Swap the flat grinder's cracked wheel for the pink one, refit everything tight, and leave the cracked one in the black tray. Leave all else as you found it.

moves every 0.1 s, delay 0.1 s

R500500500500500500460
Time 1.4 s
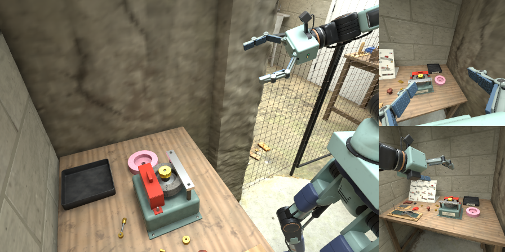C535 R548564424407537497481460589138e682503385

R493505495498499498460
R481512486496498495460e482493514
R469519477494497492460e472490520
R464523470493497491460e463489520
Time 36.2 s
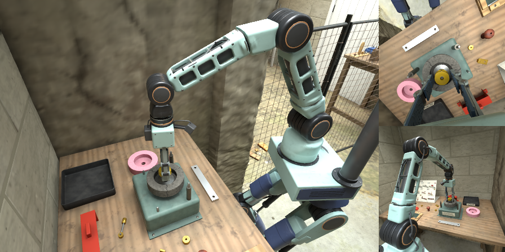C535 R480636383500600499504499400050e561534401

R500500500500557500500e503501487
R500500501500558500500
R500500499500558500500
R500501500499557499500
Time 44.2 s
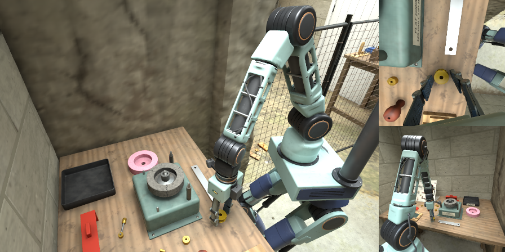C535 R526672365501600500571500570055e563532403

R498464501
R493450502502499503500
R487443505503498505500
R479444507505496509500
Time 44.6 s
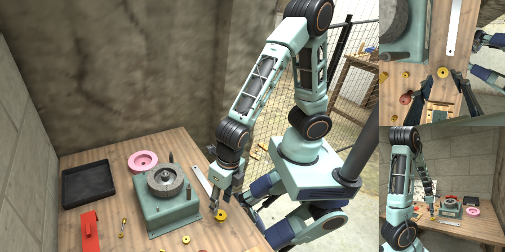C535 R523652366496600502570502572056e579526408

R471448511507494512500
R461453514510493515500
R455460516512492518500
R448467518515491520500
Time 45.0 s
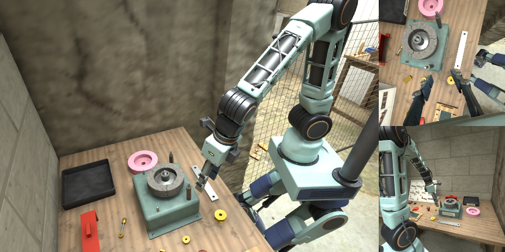C535 R510634371477597512563505578056e588524409

R447473519516491521500
R444481520517491522500
R449491518516492520500
R466509511511494514500
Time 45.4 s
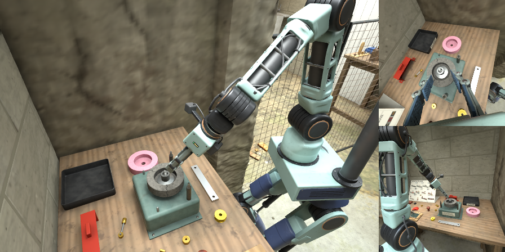C535 R487623380448580528550502586056e586524408

R487523503505497506500
R497519501
hold
R501501500
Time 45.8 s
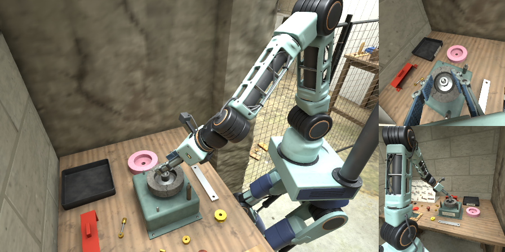C535 R481630382440574532547500588056e578526405

hold
hold
hold
R499515500500500500483
R497529500
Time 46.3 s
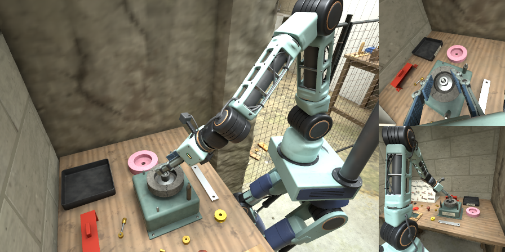C535 R481630382440574532547500588056e578526405

R498530500
R500520501
R501510500
hold
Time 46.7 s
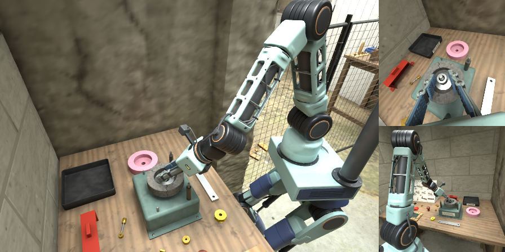C535 R481641382440573532547500588039e571529403

R500500500
hold
R500500500500500500476
hold
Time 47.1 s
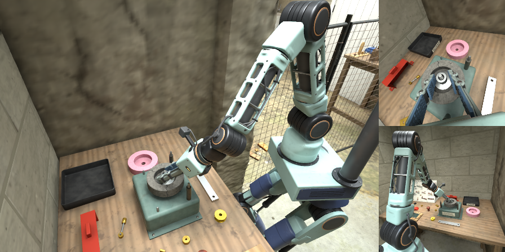C535 R481642382440573532547500588039e570529402

hold
hold
hold
hold
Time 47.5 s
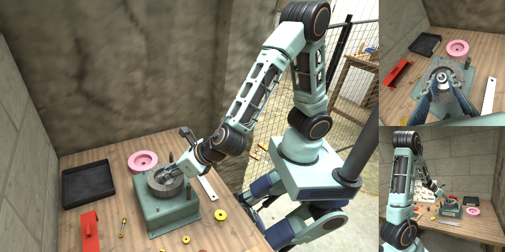C535 R481642382440573532547500588026e570529402

R500497501
R500484501
R500468501
R501453503
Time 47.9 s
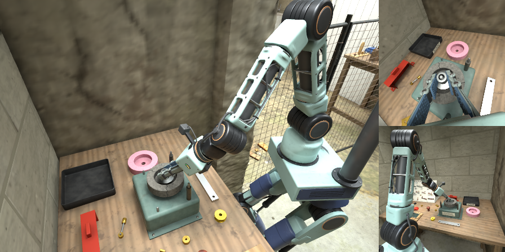C535 R481635382440574532547500588026e575527404

R501447508500502501500
R502462526500506501500
R503483545500510500500
R504504555501513500500
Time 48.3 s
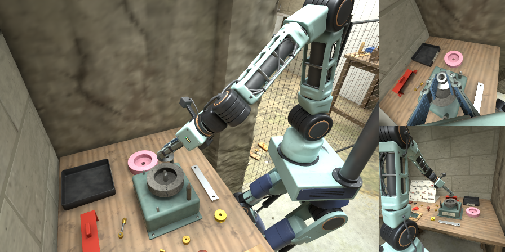C535 R482620390442574535552501586026e585524408

R505515557501514500500
R505521556501514500500
R504522556500513500500
R505525555500513500500
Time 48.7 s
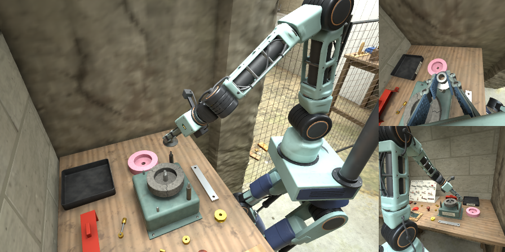C535 R484626415450573546568500573026e586524410

R505529551500512500500
R504536545500511500500
R504543539500509500500
R503548530501507500500
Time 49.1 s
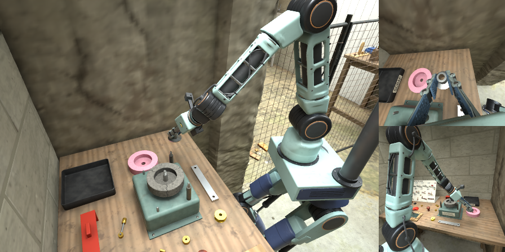C535 R487643438460574554581500559026e574527413

R503553523501506500500
R501553513
R501547505499501500500
R501534501
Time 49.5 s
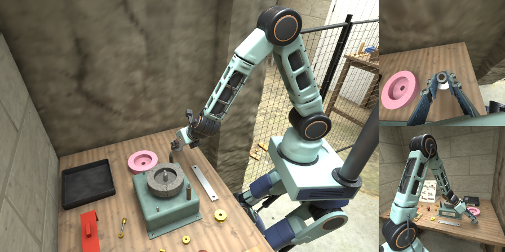C535 R487663445463573557584500555026e559534413

R500521499500500500500
R500508499
hold
hold
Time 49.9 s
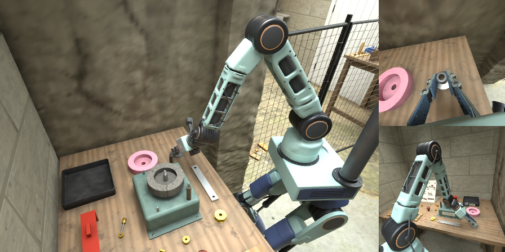C535 R487670445463573558584500554026e551539412

R500504499499500499540
R500503499499500499540
R500501499500500500540
R501495500500500500540
R500481499500499500540
